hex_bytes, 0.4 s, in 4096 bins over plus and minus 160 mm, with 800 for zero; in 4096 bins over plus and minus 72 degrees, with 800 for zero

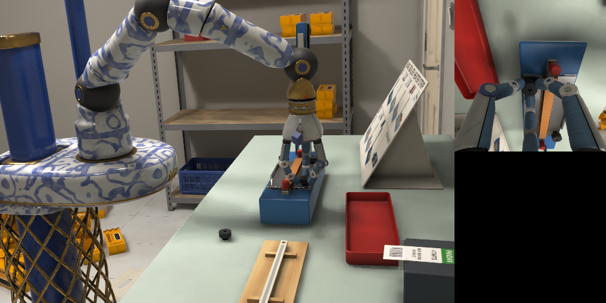R 143 407 1157, -1 100 0, -71 -1 70, 20, tips 0 -19 146, 15 9 146, -16 9 146. Base. Camera 1367, -2 28 96, 100 7 0

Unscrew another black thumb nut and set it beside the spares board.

8038007D27FF7FEB3BD2580079781D87185C82377B84C82A800800800
